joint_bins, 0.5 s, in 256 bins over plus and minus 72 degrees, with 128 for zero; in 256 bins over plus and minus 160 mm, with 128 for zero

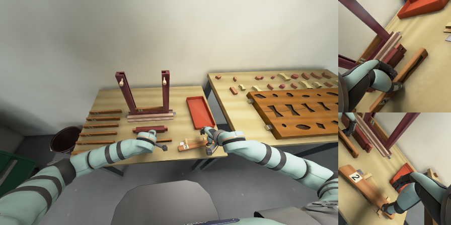R joints 12 60 -35 137 42 -86 82, 365 -229 800, 0 0 -100, 99 11 0, 49, tips 13 8 104, 18 70 105, 4 70 106. L joints 42 29 -65 111 43 -105 106, 404 40 741, -8 2 -100, -99 9 8, 7, tips 14 -31 105, 19 -51 104, 3 -50 103. Torso joints 228. Base. Camera 146 -10 1344, 60 -8 -80, -11 -99 2

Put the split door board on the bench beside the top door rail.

126 127 126 125 123 133 127 153 128 128 128 128 128 128 128 128 128 128 128 130 131 132 123 129 50 128 140 130 128 120 130 127 119 130 128 128 128 128
